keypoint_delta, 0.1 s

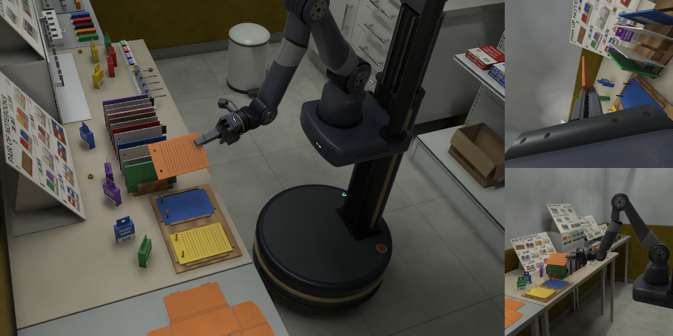R -81 1000 1170, -81 13 -57, -19 86 47, 4. Base. Camera 1182, 5 68 73, 100 -7 0

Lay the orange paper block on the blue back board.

R506514491500493500504488491 B500500500
